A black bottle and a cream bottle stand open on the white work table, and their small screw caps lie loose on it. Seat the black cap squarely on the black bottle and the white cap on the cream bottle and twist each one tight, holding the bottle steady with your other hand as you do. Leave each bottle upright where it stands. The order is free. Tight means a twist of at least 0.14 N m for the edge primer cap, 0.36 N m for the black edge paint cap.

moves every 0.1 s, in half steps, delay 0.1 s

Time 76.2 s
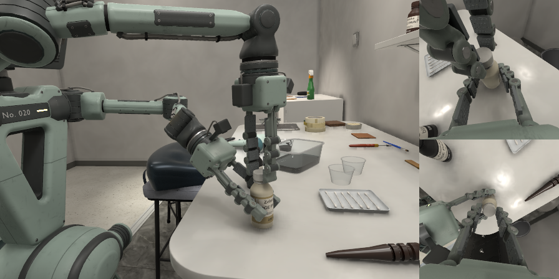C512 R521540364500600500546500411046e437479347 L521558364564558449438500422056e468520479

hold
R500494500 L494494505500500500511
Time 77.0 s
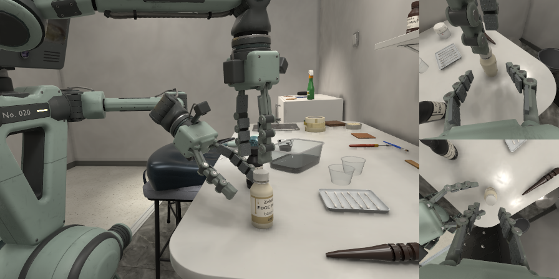C512 R514528362501600500546500411046e430469340 L508546374564557449438500422079e467513491

R439468480 L462468528
R451472483 L478480516
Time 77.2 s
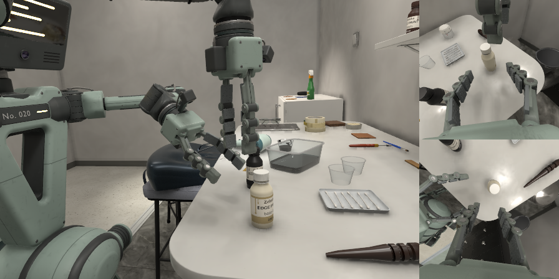C512 R507524359501600500546499411046e423464334 L503542378564557449438500422079e466511495

R466482488 L491492508
R480492492e484482491
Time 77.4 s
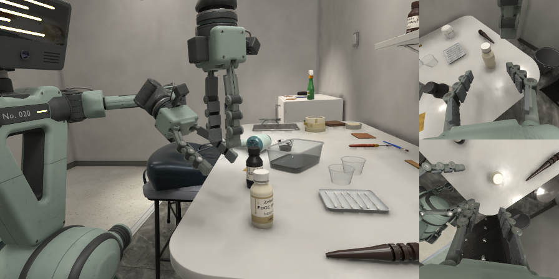C512 R502521358501600500546499411046e420461331 L501540380564558449438500422079e466511496

R490498497
hold
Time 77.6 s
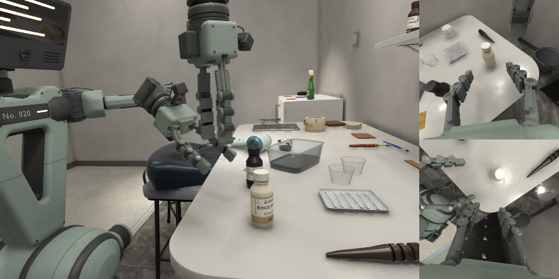C512 R500520357501600500546500411046e419460331 L501540380564558449438500422079e466510496

R500500500
hold
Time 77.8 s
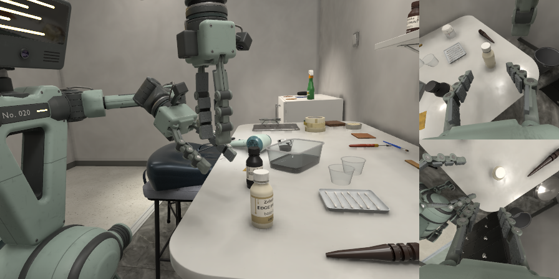C512 R500520357500600500546500411046e419460331 L501540379564558449438500422079e466510496

L500500500
hold
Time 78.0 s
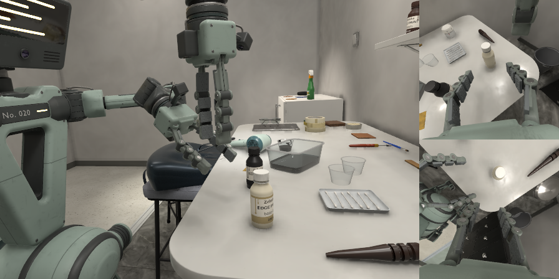C512 R500520357500600500546500411046e419460331 L501540379564558449438500422079e466510496

hold
hold
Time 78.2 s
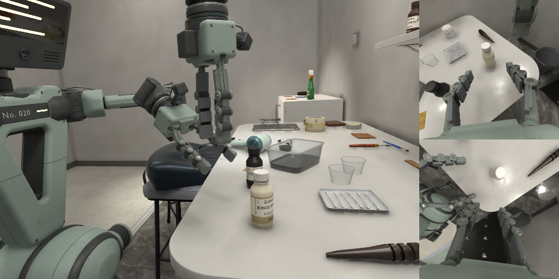C512 R500520357500600500546500411046e419460331 L501540379564558449438500422079e466510496

hold
hold
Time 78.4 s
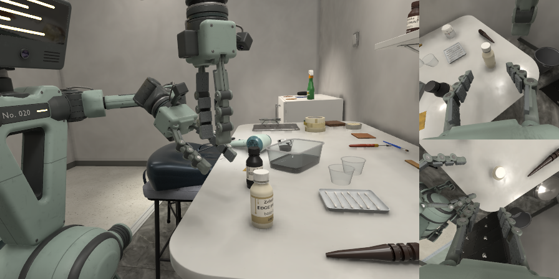C512 R500520357500600500546500411046e419460331 L501540379564558449438500422079e466510496

hold
hold
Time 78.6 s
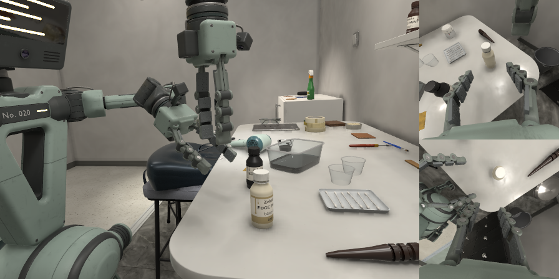C512 R500520357500600500546500411046e419460331 L501540379564558449438500422079e466510496

done
